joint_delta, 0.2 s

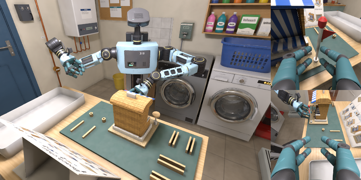R joints 11 66 33 109 -67 102 -124, 402 -352 253, 35 66 -67, 88 -47 0, 25, tips 19 -21 131, 19 21 132, -19 21 131, -19 -21 131. L joints 88 42 -98 120 -141 32 -33, 493 -49 108, 51 -71 -49, -79 -61 6, 20, tips 19 18 131, 19 -18 131, -19 -18 131, -19 18 131. Torso joints 636. Base. Camera 1202 -14 600, -87 0 -50, 0 100 0

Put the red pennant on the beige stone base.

Rt500500500i500500500r500500500 L558587497587573506466500t500500500i500500499m500500500r500500500 B500500500
